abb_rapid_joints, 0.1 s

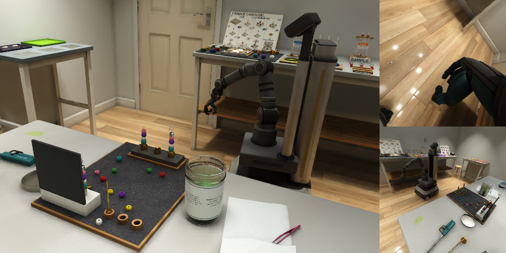R joints 68 17 39 112 -6 37 -18, 410 -197 466, -30 6 -95, 94 -17 -31, 11, tips 14 23 91, 14 56 92, 6 37 62. Torso joints 64. Base. Camera 86 1682 1201, 22 -89 -40, -97 -26 4
MoveAbsJ [68.3,16.9,38.7,112.2,-5.5,36.8,-18.3], vmax, fine, tool0;
g_MoveTo 11.2;
Set_thumb [14.2,22.6,90.6];
Set_index [14.3,56.0,91.7];
Set_middle [5.5,36.8,61.9];
Set_torso [63.6];
Set_base [0.0,0.0,0.0];

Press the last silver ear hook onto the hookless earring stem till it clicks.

MoveAbsJ [68.4,16.9,38.8,112.3,-5.6,36.7,-18.2], vmax, fine, tool0;
g_MoveTo 11.7;
Set_thumb [14.3,22.3,91.4];
Set_index [15.1,56.0,91.4];
Set_torso [37.9];
